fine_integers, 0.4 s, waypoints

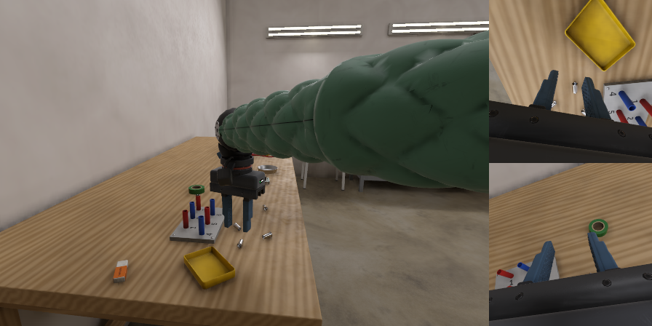R 817 -632 184, 82 -29 -50, -34 -94 0, 50. L 785 -290 95, 0 1 -100, 86 -51 0, 36. Camera 802 252 371, -6 -97 -25, -100 6 0
81707,-63187,18355,25423,-4422,14725,4989,78530,-29041,9534,-27246,-15535,-43,3616

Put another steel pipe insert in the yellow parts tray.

81676,-63129,18378,25426,-4426,14731,4989,77319,-35506,3892,-25207,-18746,-55,3616
